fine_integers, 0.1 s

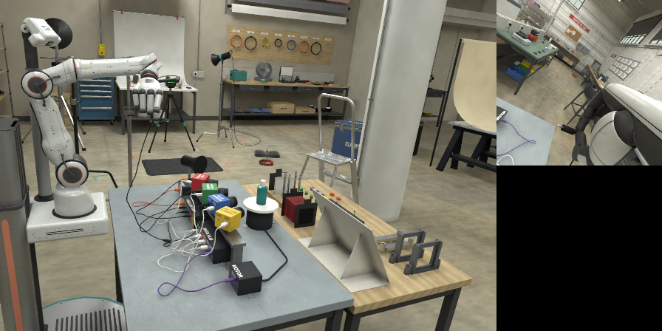R 359 -195 523, -5 -33 -94, -16 -93 34, 0, tips 20 58 156, 27 74 157, 10 64 90, -15 61 80, -31 59 73. Base. Camera 127 -1577 836, 39 87 -31, 92 -39 8
35877,-19528,52329,27895,-2333,-383,0,2047,5826,15609,2675,7402,15724,962,6384,8978,-1452,6061,8025,-3111,5921,7270,0,0,0

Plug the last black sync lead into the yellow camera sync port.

33895,-22922,48415,27666,-3775,-675,0,2547,7226,14809,2875,6202,15024,862,6284,9378,-1452,5961,8325,-3011,5821,7570,5,-13,1
